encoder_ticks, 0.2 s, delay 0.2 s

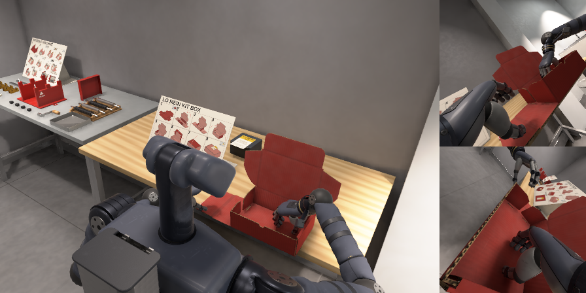R joints 57 31 -53 91 78 -71 -42, 565 -70 818, 18 0 -98, 9 100 2, 43, tips 15 17 124, 21 75 125, 4 74 125, -12 75 121, -27 77 110. L joints -8 29 10 122 85 -41 -44, 495 210 864, 59 -49 -64, -51 40 -77, 66, tips 15 -6 124, 21 -88 125, 4 -87 125, -13 -88 122, -27 -89 109. Torso joints 580. Base. Camera -378 -363 1696, 74 46 -50, 54 -84 2
2691,2403,1446,3089,2933,1238,1568,43,15,17,124,21,75,125,4,74,125,-12,75,121,-27,77,110,1961,2381,2159,3437,3010,1584,1544,66,15,-6,124,21,-88,125,4,-87,125,-13,-88,122,-27,-89,109,580,0,0,2048

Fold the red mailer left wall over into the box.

2688,2400,1438,3077,2925,1238,1563,27,16,21,124,21,72,125,4,74,125,-12,75,121,-27,77,110,1786,2208,2264,3441,3256,1566,1156,67,15,-5,124,21,-88,125,4,-87,125,-12,-88,121,-28,-90,109,580,0,0,2048
